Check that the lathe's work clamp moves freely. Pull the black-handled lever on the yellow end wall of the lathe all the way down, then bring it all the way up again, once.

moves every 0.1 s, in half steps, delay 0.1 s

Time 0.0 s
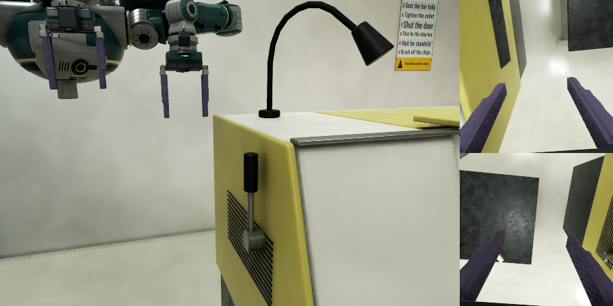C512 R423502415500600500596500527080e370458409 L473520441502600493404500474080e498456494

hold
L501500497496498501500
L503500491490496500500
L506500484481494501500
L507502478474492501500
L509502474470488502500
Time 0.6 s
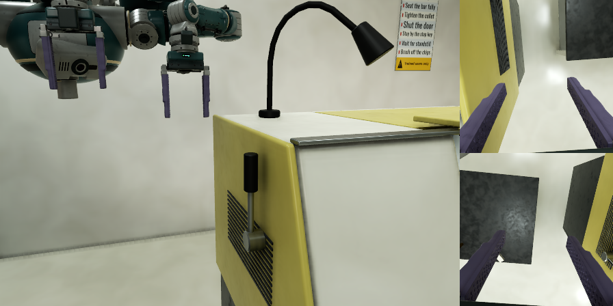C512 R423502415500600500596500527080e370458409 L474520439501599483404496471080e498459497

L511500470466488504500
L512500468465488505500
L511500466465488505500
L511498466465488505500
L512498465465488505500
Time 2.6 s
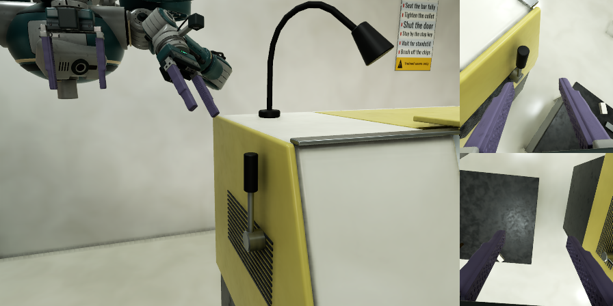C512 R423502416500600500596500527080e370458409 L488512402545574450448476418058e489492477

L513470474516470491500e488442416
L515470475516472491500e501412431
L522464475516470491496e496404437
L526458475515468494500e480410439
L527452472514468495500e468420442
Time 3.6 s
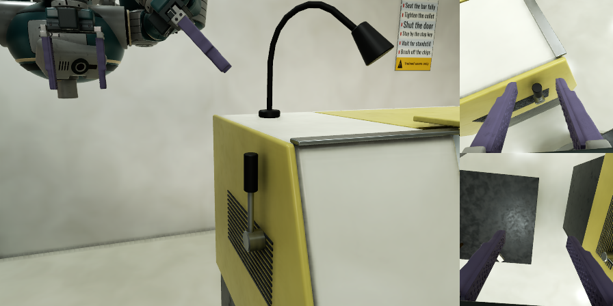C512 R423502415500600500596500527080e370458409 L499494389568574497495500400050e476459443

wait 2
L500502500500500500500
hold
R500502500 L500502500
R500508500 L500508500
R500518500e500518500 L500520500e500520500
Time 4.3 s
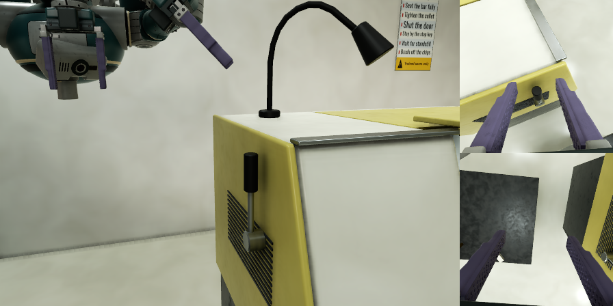C512 R423502415500600500596500527080e370458409 L499493388568573498497500400050e475458442

R500530500e500532500 L500532500e500534500
R500540500e500542500 L498540501e500542500
R500548500e499544498 L500546500e500544500
R500552500e499548498 L500552500e500548500
R500544500e500542500 L500544500e500542500
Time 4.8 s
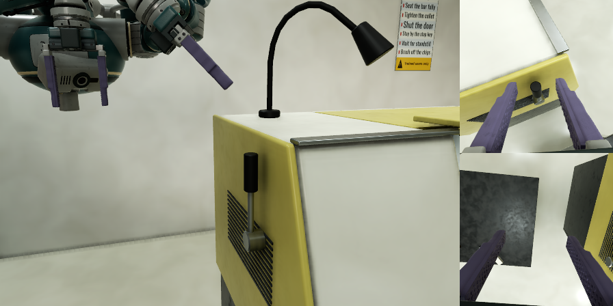C512 R423512416500600500596500527080e370466409 L499503388568573498497500400050e475466442

R500540500e500540500 L500538500e500540500
R500544500e500542500 L500542500e500542500
R500546500e500546500 L500548500e500546500
R500540500e500542500 L500542500e500542500
R500538500e500540500 L500538500e500540500
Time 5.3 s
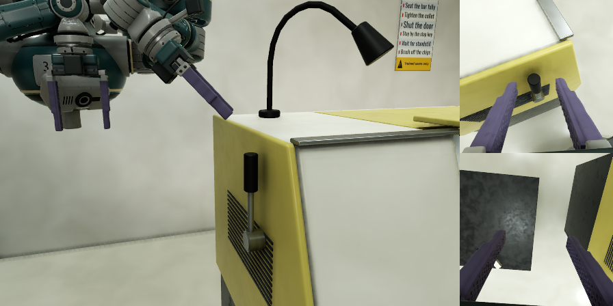C512 R423524416500600500596500527080e370478409 L499514388568573498497500400050e475477442

R500538500e500538500 L500538500e500538500
R500538500e500538500 L500538500e500538500
R500538500e500538500 L500538500e500538500
R500536500e500538500 L500536500e500538500
R500532500e500534500 L500532500e500534500
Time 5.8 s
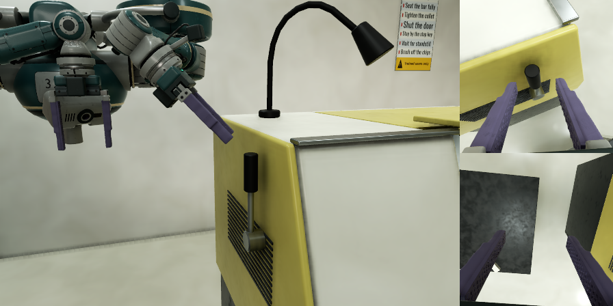C512 R423534416500600500596500527080e370488409 L499524388568573498497500400050e475488442

R500534500e500532500 L500534500e500532500
R500536500e500536500 L500536500e500534500
R499538498e500538500 L500538500e500538500
R500538500e500538500 L500538500e500540500
R500536500e500536500 L500536500e500538500
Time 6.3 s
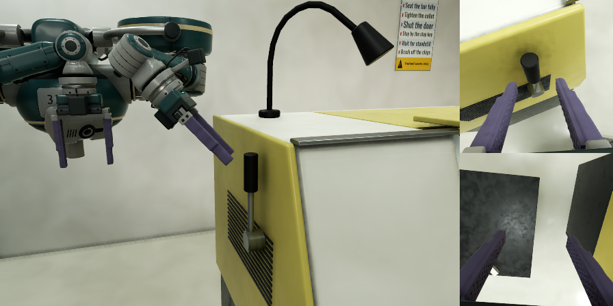C512 R423543415500600500596500527080e370497409 L499533388568573498497500400050e475497442

R500534500e500534500 L500534500e500534500
R500534500e500532500 L500532500e500532500
R500532500e500534500 L500532500e498532501
R500526500e501532502 L500526500e497532499
R500514500e501522502 L500516500
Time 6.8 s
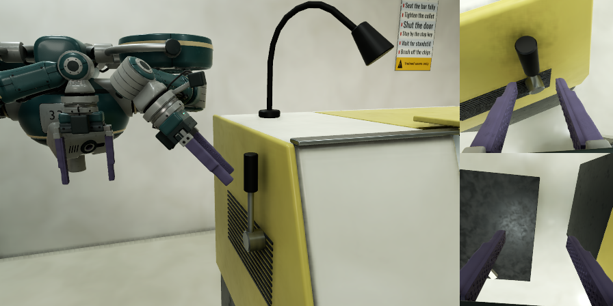C512 R423552415500600500596500527080e370506409 L499542388568573498497500400050e475506442

hold
R500500500
hold
hold
hold
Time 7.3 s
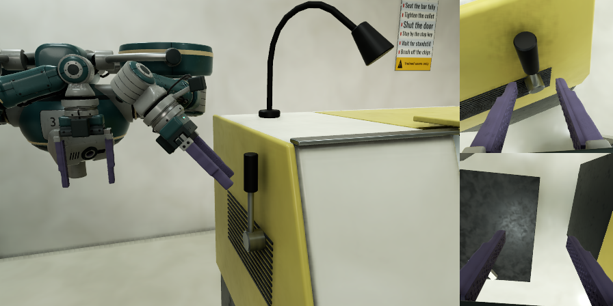C512 R423553415500600500596500527080e370509409 L499543388568573498497500400050e475509442

L516506501500500500489
L529510504500500500485e514496510
L541514506e520494518
L542514505
L538512506
L527506503
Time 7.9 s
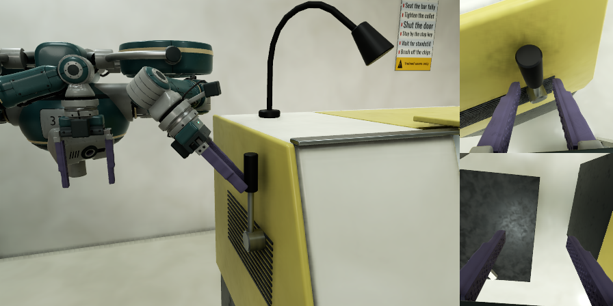C512 R423553415500600500596500527080e370509409 L506546389568573498497500400037e478508444

L514504503
hold
hold
L500500500500500500465
hold
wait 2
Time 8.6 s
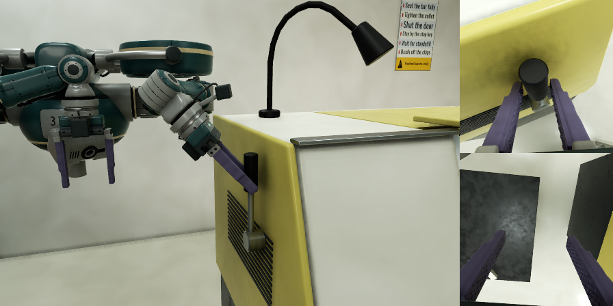C512 R423553415500600500596500527080e370509409 L510547390568573498497500400035e479509445

hold
hold
hold
hold
L502500496504500492500
L504500492510502483500
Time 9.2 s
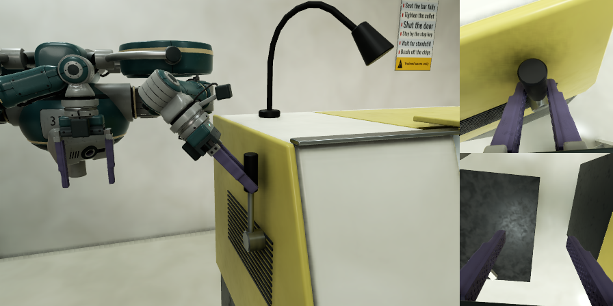C512 R423553415500600500596500527080e370509409 L510547390568573498497500400025e479509445

L506500484516506474500
L509502477520510469500e460502470
L508502473522512465500
L508504473524514464500
L506506474523516467500
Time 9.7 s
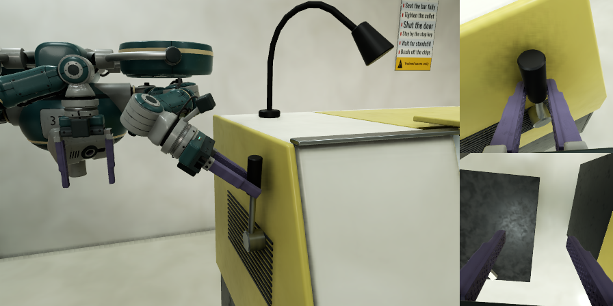C512 R423553416500600500596500527080e370509409 L512547386584554503493515401025e472510439

L505506472523518467500e461520478
L504508471523518470500
L504510471524520471500
L503514469524522471500
L503516469524524471500
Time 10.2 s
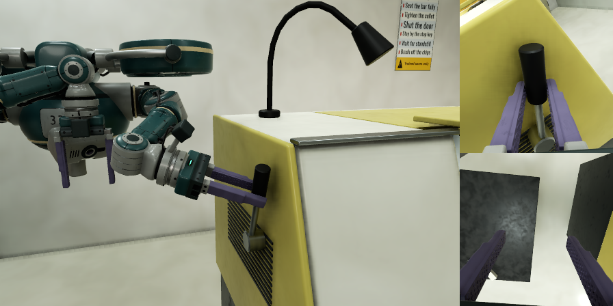C512 R423553416500600500596500527080e370508409 L514548379595530498487535407026e463515435

L501518470525526473500
L501520470525528476500
L500524468527528479500
L500528468527530479500
L498530470526530482500
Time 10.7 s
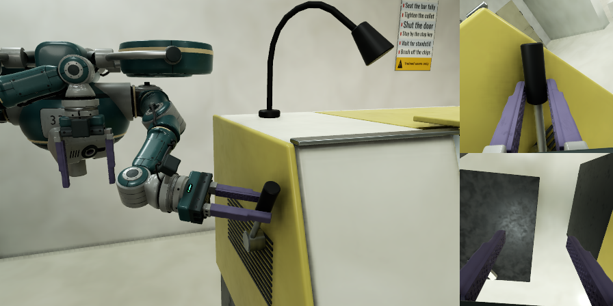C512 R423553415500600500596500527080e370508409 L516551373598510481478555419026e461522435

L498532472527532484500
L498536472528532488500
L498542470529534492500
L499544474528532495500
L499546477528532498500
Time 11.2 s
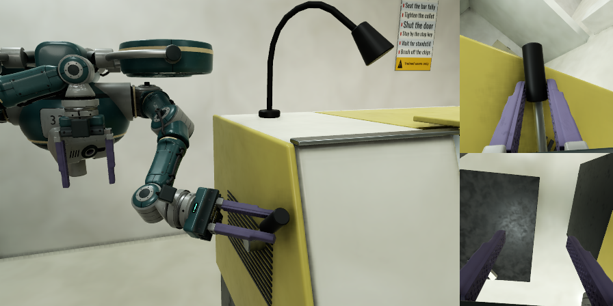C512 R423553415500600500596500527080e370508409 L517557366591504459469572438026e465524437

L499544481526528499500
L498542487526524502500
L498538489524516503500
L498532494522510504500
L496522498
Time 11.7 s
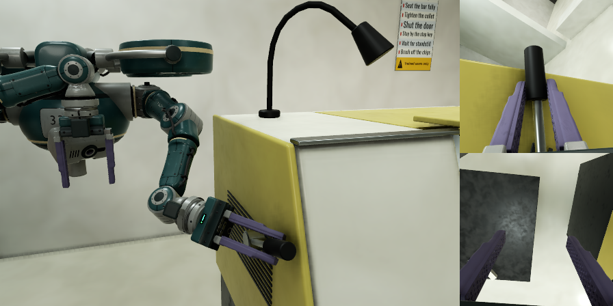C512 R423553415500600500596500527080e370508409 L518564363583512445461581457026e470523440

hold
hold
L497508502501502502500
L496500505493500500500
L496488512486492500500
L497474517480482499500
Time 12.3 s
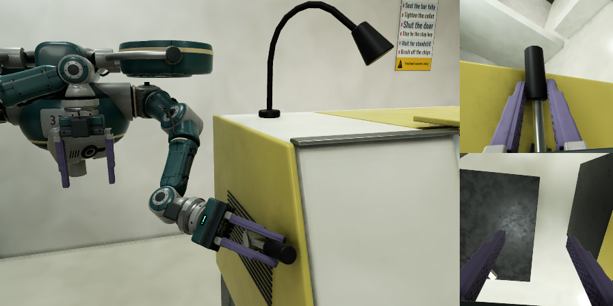C512 R423553415500600500596500527080e370508409 L518564362583511445460581458026e471523440

L497462524472472502500
L495452532467464501500
L499502503500500500500
hold
hold
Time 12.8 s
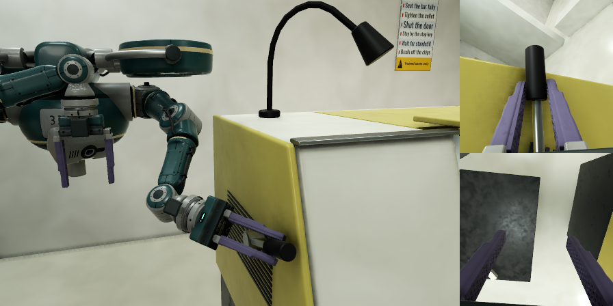C512 R423553416500600500596500527080e370508409 L518563363584513447459579454026e470523440

hold
hold
L499500506497498495500
L498496508494498492500
L498492511493494493500
L499488516489488495500
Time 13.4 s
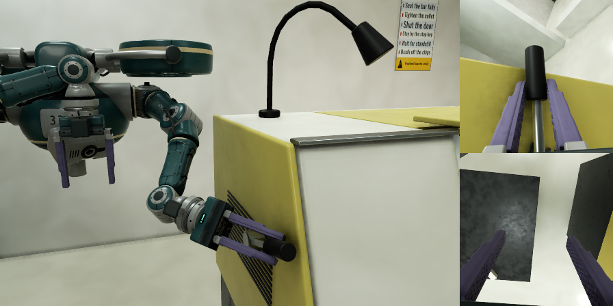C512 R423553415500600500596500527080e370508409 L518563363584511446460580454026e470524440

L498482518487484499500
L499480520486480500500
L499478523484476501500
L500478524482476502500
L502476528481474504500
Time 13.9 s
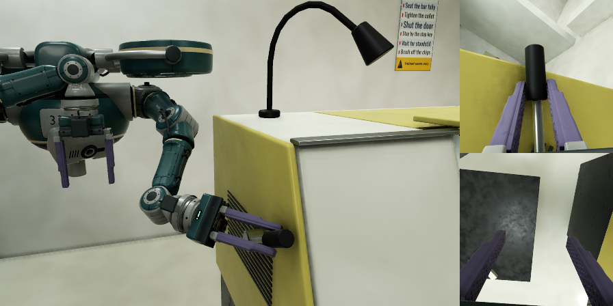C512 R423553415500600500596500527080e370508409 L517560364588507454465575444026e468524438

L502478530482474505500
L502478530483472507500
L503480532481472508500
L504480534481472508500
L504482534481472511500
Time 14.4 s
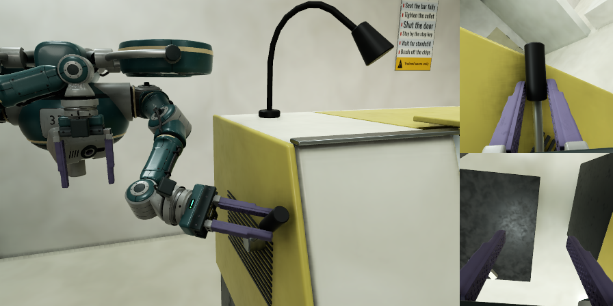C512 R423553415500600500596500527080e370508409 L516555368594508468471564429026e464524436

L505482535482470512500
L505484535483472514500
L505484535481472515500
L504486538482472517500
L504488538481472518500
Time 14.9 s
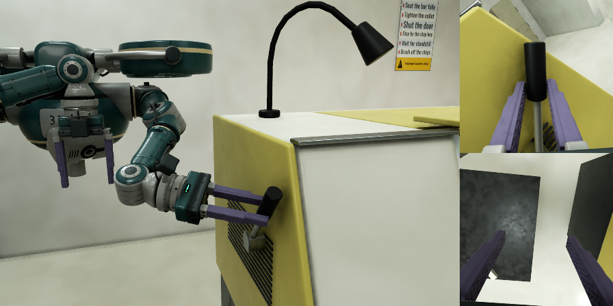C512 R423553415500600500596500527080e370508409 L515551373597516483477551417027e461521435

L506490537482474520500
L506490540483474521500
L506492540481474522500
L506494540483474524500
L507496539481476525500
